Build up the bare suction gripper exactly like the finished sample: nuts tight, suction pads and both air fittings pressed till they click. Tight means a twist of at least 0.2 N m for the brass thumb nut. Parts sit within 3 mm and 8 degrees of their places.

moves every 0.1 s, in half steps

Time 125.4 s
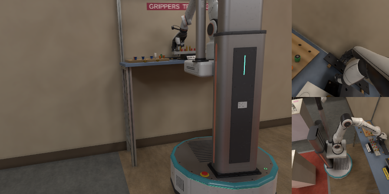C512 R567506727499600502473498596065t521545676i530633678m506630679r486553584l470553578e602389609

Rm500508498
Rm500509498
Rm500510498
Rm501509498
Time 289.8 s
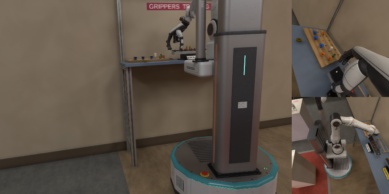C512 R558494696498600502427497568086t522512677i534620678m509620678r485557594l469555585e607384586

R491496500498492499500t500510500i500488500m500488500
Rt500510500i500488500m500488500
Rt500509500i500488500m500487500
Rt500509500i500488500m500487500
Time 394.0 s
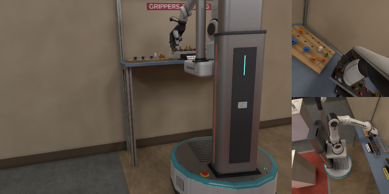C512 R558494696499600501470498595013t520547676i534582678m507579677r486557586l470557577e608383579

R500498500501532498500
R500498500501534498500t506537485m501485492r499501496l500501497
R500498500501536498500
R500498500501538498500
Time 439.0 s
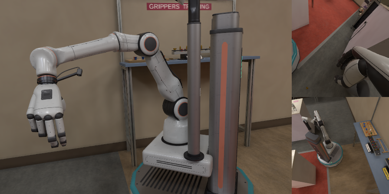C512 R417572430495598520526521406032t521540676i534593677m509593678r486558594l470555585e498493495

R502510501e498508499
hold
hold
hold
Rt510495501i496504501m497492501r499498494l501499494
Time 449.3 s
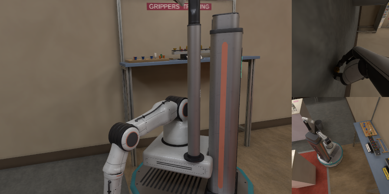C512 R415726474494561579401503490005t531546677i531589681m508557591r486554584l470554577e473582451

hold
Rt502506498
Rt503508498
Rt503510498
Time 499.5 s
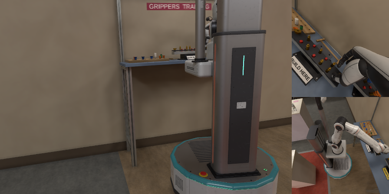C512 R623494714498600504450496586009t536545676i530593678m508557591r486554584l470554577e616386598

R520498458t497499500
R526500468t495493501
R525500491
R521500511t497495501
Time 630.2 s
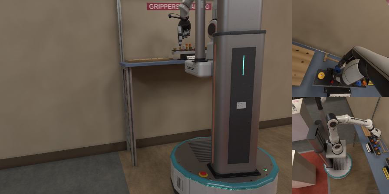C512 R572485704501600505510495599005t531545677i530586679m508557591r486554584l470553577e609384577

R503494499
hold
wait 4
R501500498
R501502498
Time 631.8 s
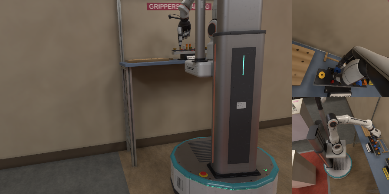C512 R572486703501600505510495599005t531545677i530586679m508557591r486554584l470553577e609384578

R503504499
R503504499
R503506499
R501506498
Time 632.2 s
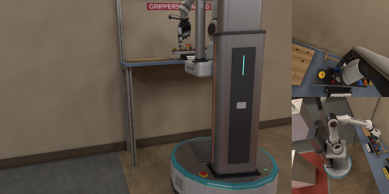C512 R572487703501600505510495599005t531545677i530586679m508557591r486554584l470553577e609384578

R501498498
hold
hold
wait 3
Rt504484499i500507500
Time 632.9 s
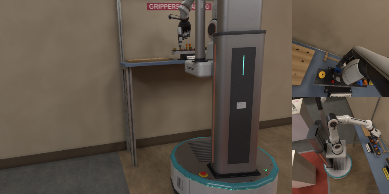C512 R572487703501600505510495599005t531545677i530586679m508557591r486554584l470553577e609384578

Rt507482499i499507500
Rt510481498i499507500
Rt501492500i500509500
Rt495503501i501505500
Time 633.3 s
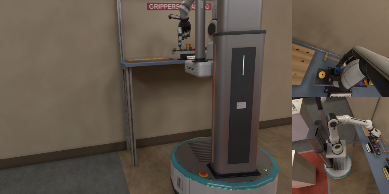C512 R572487703501600505510495599029t538526676i529595678m508557591r486554584l470553577e609384578

R503498499499500502500t492507502
Rt495507501
Rt497504500
R500500500
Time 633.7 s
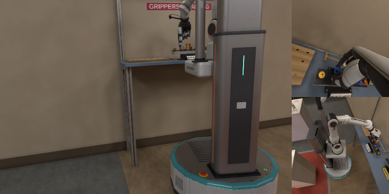C512 R573487703500600505510495599022t531534677i530597679m508557591r486554584l470553577e609384578

hold
hold
hold
R501488498
R501476498
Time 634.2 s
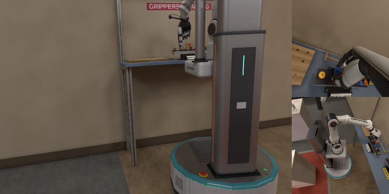C512 R572486703500600505510495599021t531534677i530597679m508557591r486554584l470553577e609384578

R501462498
R503458499
R503468499
R501486498
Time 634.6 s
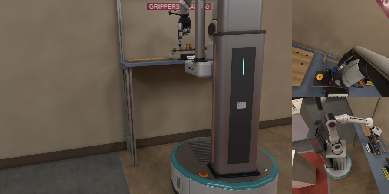C512 R573479703500600505510495599021t531534677i530597679m508557591r486554584l470553577e610384575

R500494500
hold
hold
hold
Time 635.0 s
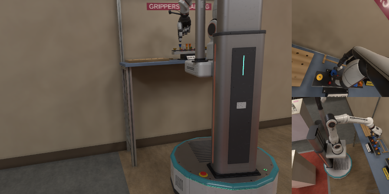C512 R572478703500600505510495599021t531534677i530597679m508557591r486554584l470553577e610384575

R504482497t490495500i504506500m499502549r499503509l501501505
R505460496t490490500i504512500m501544585
R508434484t492485499i503516499m501553576
R517422468500498500500t498482500i501517499m502551536r500501502l500501502
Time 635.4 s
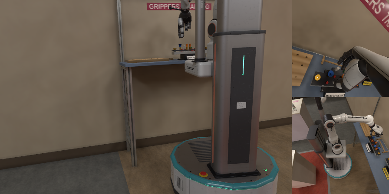C512 R574468701500600505510495599060t521523676i534611678m508598674r486556593l470554582e611384571

R529420450498496499500t500482500i500517500m501537508r500501501l500501502
R538430432496494500500t500482500i500518500m500528503
R542446421496494500500t500482500i500518500m500526502l500501502
R545454415494494499500t500482500i500517500m500520500
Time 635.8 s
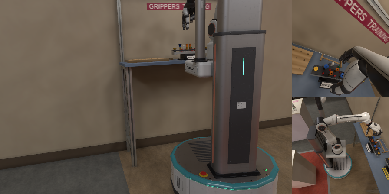C512 R582454686500600504506496600113t521500677i534634678m509633678r486557594l469555584e617387554

R546458418493494501500t500484499i500516499m500518500
R542462425493494501500t500488498i500511499m500513500
R534472441494494499500i500506499
R521482464
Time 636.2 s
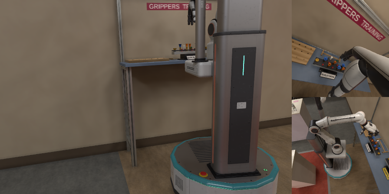C512 R590447672499600502501498600136t521485675i534648677m509649678r486557594l469556585e618393538

R510492485
hold
hold
hold
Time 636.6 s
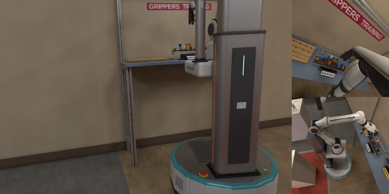C512 R591447671500600501502499600136t521485675i534648677m509649678r486557594l469556585e618394537

hold
hold
R500500500
R500502500
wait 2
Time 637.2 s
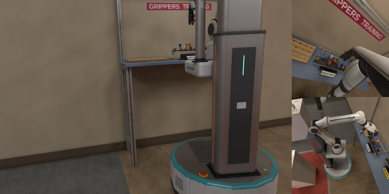C512 R590447671500600500502500600136t521485675i534648677m509649678r486557594l469556585e618393537

hold
hold
hold
hold
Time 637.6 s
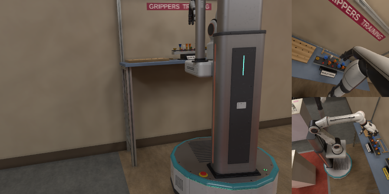C512 R590447671500600500502500600136t521485675i534648677m509649678r486557594l469556585e618393537

hold
hold
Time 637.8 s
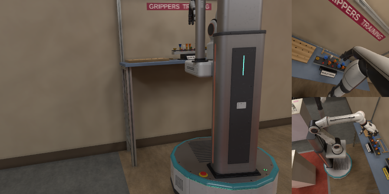C512 R590447671500600500502500600136t521485675i534648677m509649678r486557594l469556585e618393537

hold
hold
hold
hold
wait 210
done
